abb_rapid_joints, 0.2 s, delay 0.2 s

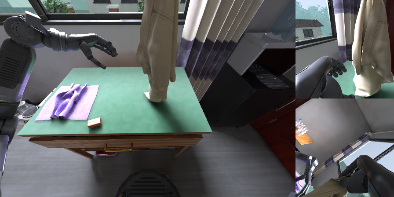R joints 142 2 -13 1 89 -96 -66, 554 -39 758, 25 62 -74, -16 78 60, 0, tips 15 43 124, 23 51 126, 8 53 126, -12 47 122, -28 49 109. L joints 78 48 -35 93 105 -69 12, 555 161 428, -10 -65 -76, -80 50 -32, 60, tips 15 -9 124, 21 -84 125, 4 -84 125, -13 -85 122, -27 -87 109. Torso joints 170. Base. Head 0 39. Camera 170 1 632, 65 0 -76, 0 -100 0
T_ROB_R: MoveAbsJ [141.5,2.0,-13.2,1.5,89.2,-96.2,-65.6], vmax, fine, tool0;
T_ROB_R: g_MoveTo 0.0;
T_ROB_R: Set_thumb [14.9,43.2,124.4];
T_ROB_R: Set_index [22.9,51.4,126.1];
T_ROB_R: Set_middle [7.6,52.7,125.9];
T_ROB_R: Set_ring [-12.3,47.2,121.9];
T_ROB_R: Set_little [-27.6,49.0,109.5];
T_ROB_L: MoveAbsJ [78.4,47.9,-35.0,92.6,104.6,-68.9,12.0], vmax, fine, tool0;
T_ROB_L: g_MoveTo 59.8;
T_ROB_L: Set_thumb [14.8,-9.4,124.5];
T_ROB_L: Set_index [21.1,-84.1,125.2];
T_ROB_L: Set_middle [4.1,-84.4,125.2];
T_ROB_L: Set_ring [-12.6,-84.6,121.6];
T_ROB_L: Set_little [-27.4,-86.8,109.0];
Set_torso [170.5];
Set_base [0.0,0.0,0.0];
Set_head [0.0,39.0];

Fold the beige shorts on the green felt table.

T_ROB_R: MoveAbsJ [141.7,2.0,-13.2,1.3,89.2,-96.2,-65.7], vmax, fine, tool0;
T_ROB_R: Set_thumb [21.7,87.4,95.9];
T_ROB_R: Set_index [17.4,23.6,111.1];
T_ROB_R: Set_middle [4.7,38.0,117.7];
T_ROB_R: Set_ring [-12.3,47.1,121.8];
T_ROB_R: Set_little [-27.7,49.0,109.5];
T_ROB_L: MoveAbsJ [78.1,43.8,-35.5,84.4,109.1,-70.3,19.2], vmax, fine, tool0;
T_ROB_L: g_MoveTo 60.2;
T_ROB_L: Set_thumb [14.8,-9.2,124.4];
T_ROB_L: Set_index [21.1,-84.3,125.2];
T_ROB_L: Set_middle [4.1,-84.6,125.2];
T_ROB_L: Set_ring [-12.6,-84.8,121.6];
Set_base [-0.2,0.0,0.0];
